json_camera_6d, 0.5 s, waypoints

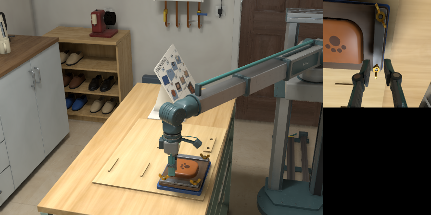R 40 228 1605, 2 90 43, -18 43 -89, 26. Base. Camera 996, -2 -90 -43
{"arm": {"position": [0.040, 0.228, 1.605], "rotation": [0.984, 0.060, -0.166, -0.175, 0.428, -0.887], "gripper": 0.026}, "base": [0.000, 0.000, 0.000]}

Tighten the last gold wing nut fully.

{"arm": {"position": [0.010, 0.245, 1.624], "rotation": [0.952, 0.116, -0.284, -0.306, 0.416, -0.856], "gripper": 0.026}, "base": [0.000, 0.000, 0.000]}
